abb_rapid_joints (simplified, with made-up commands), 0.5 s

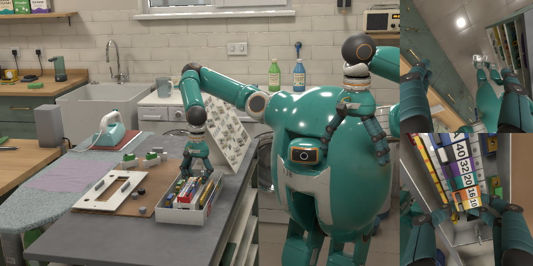R joints 40 109 -38 142 94 -72 125, 265 -348 955, 3 -2 -100, 29 -96 3, 27, tips 0 -24 144, 12 30 147, -12 10 142. L joints 118 81 -73 92 -63 114 -46, 407 306 1244, 0 0 -100, 0 -100 0, 126, tips 0 75 145, 12 -74 147, -12 -74 147. Torso joints 482. Base. Camera 1418 802 1647, -68 -67 -30, -69 72 -5
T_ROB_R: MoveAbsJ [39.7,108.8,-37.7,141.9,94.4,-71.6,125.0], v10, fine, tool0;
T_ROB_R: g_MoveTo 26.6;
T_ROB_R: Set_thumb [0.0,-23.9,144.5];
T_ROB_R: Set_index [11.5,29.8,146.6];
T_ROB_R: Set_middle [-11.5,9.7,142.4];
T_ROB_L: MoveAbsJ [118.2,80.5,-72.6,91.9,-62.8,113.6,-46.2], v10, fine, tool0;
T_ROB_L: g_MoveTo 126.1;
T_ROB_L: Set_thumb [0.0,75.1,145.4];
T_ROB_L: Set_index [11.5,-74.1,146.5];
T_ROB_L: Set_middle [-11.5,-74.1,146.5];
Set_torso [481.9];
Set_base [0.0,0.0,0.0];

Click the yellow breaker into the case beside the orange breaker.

T_ROB_R: MoveAbsJ [37.8,108.0,-39.2,140.9,92.7,-69.3,124.1], v20, fine, tool0;
T_ROB_R: g_MoveTo 11.1;
T_ROB_R: Set_thumb [0.0,-6.6,138.3];
T_ROB_R: Set_index [11.5,9.1,141.6];
T_ROB_R: Set_middle [-11.5,9.6,141.8];
T_ROB_L: MoveAbsJ [118.6,80.1,-72.5,91.6,-62.8,113.9,-46.0], v10, fine, tool0;
Set_torso [481.1];
